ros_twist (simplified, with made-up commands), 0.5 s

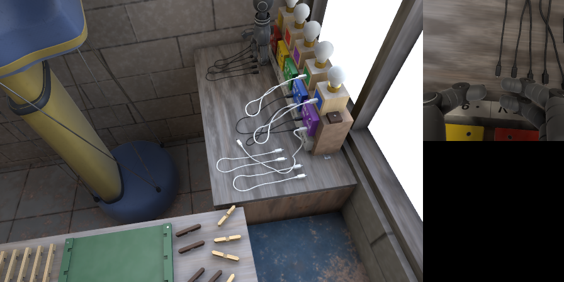R 793 -145 864, -1 0 -100, 22 98 -1, 20, tips 0 -22 158, 15 20 160, -15 20 160. Camera 297 -1047 1683, 14 57 -81, 93 -36 -10

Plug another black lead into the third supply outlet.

twist: {linear: {x: 0.005, y: 0.013, z: -0.032}, angular: {x: 0.00, y: 0.00, z: 0.00}}
gripper: {position: 0.020}
thumb: {thumb_x: 0.000, thumb_y: 0.000, thumb_z: 0.000}
index: {index_x: 0.000, index_y: 0.000, index_z: 0.000}
middle: {middle_x: 0.000, middle_y: 0.000, middle_z: 0.000}
